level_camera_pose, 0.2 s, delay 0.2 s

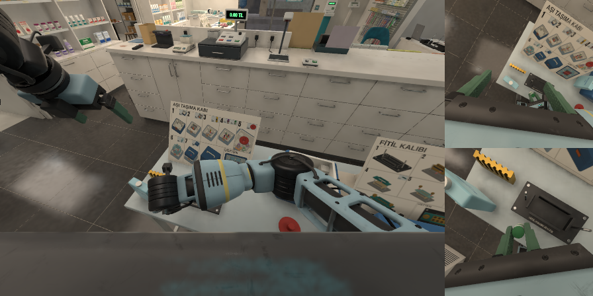R -169 518 227, -16 93 33, 89 0 45, 23. L -298 223 311, 0 91 42, 100 0 -1, 110. Base. Head 0 47. Camera 620, 0 73 68, 100 0 0
R458630307484593533589500545023 L425556328500591542600500499110 B500500500 E500500

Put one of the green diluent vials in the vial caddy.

R477618305487593534593499538017
